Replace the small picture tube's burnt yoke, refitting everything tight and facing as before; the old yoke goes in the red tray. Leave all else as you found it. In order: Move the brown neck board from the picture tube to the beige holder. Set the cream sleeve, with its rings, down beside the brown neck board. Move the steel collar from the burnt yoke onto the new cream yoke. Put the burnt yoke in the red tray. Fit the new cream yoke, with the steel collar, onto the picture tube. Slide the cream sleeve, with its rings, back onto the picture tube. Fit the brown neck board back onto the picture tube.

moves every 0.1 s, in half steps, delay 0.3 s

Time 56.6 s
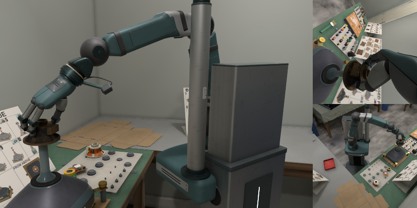C512 R426544403458588521452498412043t515517624i524576625m506575625e534481463

R543484568500508500500
R543494584500512500500
R534496597500516500500
R512494607501522497500
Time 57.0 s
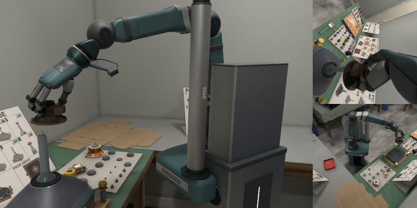C512 R432537412459588522449498414043t515517624i524576625m506575625e543479468

R486490610501526497500
R469490612502528499500
R467490616500528500500
R473488619501528502500
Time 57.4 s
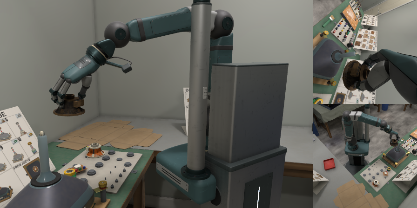C512 R435536432463589528437498422043t516517624i524576625m506574625e553479472

R480486620503528501500
R486488621502528499500
R490488621502528499500t499514498m501495499
R495488621501528502500
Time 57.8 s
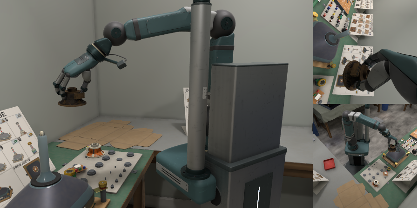C512 R430534455468588534424498436043t516517624i524576625m506574625e554479472

R502488622501528502500
R509490622502528499500
R513490622502528499500
R518488622502528499500
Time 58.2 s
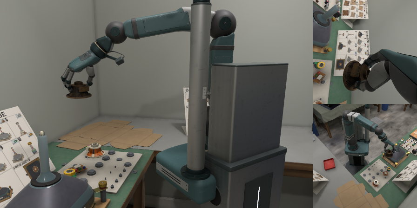C512 R430532478475588540413497452043t514517624i524576625m507575625e555479471

R524488621501528502500
R531488617501528502500
R537488616502528499500t502513498
R542488616502528499500
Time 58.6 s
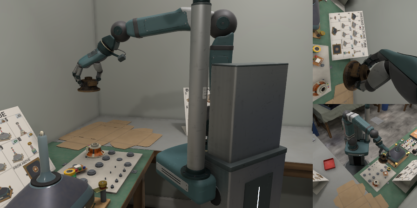C512 R434530501484589544405498469043t514517624i524576625m507575625e555479470

R547490613502528499500
R552490610500528500500
R558488607500528500500
R563488605502528499500
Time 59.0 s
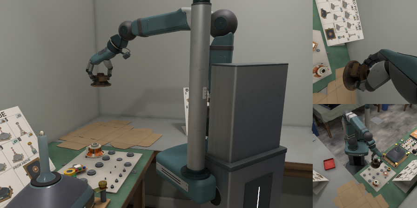C512 R442528523493588546401498488043t515517624i524576625m507575625e555479469

R568488602502528499500
R574488599502528499500
R578488594502528499500
R583488591502528499500
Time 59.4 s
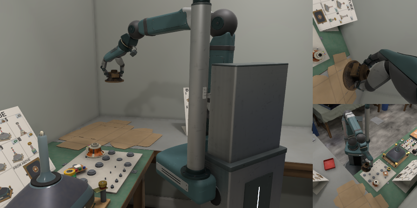C512 R454526543502589546400498508043t515517624i524576625m507575625e554479468

R588488587500528500500
R590490583500530500500
R594490577500528500500
R598488572502528499500
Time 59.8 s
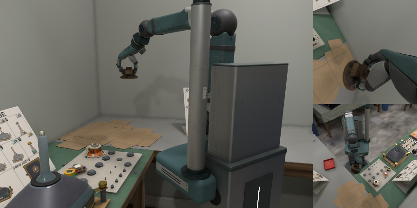C512 R470524560511588545404498527043t515517624i524576625m507575625e554479467

R602488568502528499500
R605488564502528499500
R606488559502528499500
R610488552502528499500
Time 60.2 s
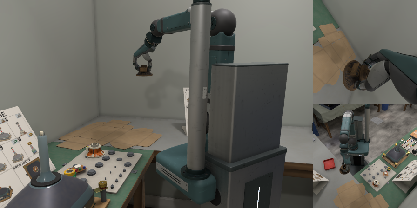C512 R489522573519589542411498545043t515517624i524576625m507575625e553479466

R614490548499528498500
R616490542499528498500
R617488537502528499500
R618488530502528499500
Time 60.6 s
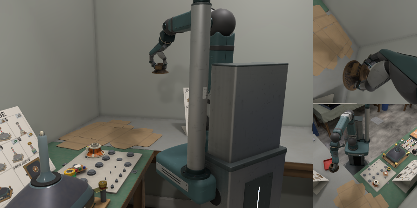C512 R510520583527589538421498562043t515517624i524576625m507575625e552479466

R620488524500528500500
R620490520499528498500
R619490513500528500500
R606490507502524499500
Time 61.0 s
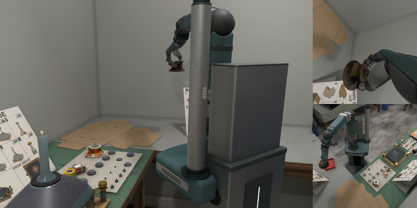C512 R532518589534589532435498576043t515517624i524576625m507575625e550479466

R583490503502518499500
R554494503499512498500
R529498503
hold
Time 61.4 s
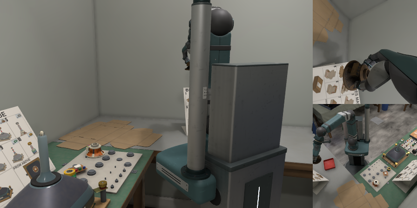C512 R552516590539588526448498586043t515517624i524576625m507575625e550479466

R504498500
hold
hold
B499500500
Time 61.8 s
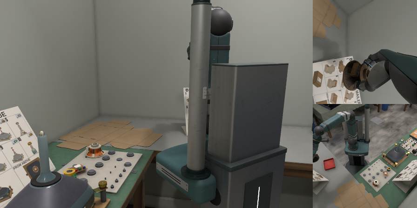C512 R556516590540588524451498587043t515517624i524576625m507575625e549479466

B492500500
B478500500
B462500495
B449501487
B442502486
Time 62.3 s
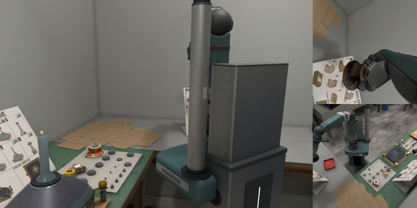C512 R554516589540588525449499586043t515517624i524576625m507575625e551479463

B440502488
B443503491
B451503492
B463503494
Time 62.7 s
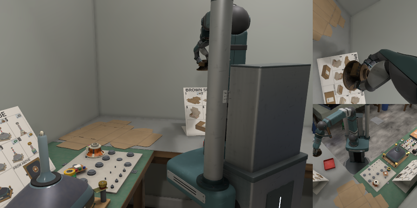C512 R566516571540588525449499586043t515517624i524576625m507575625e563479444

B479502498
hold
hold
hold
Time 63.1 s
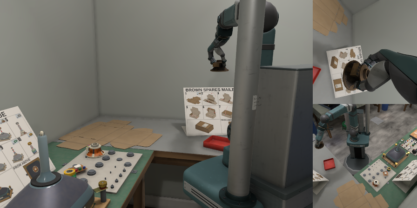C512 R578515555540588524451498587043t515517624i524576625m507575625e572479431

hold
R501518497 B500500500
R500544500
R504572498
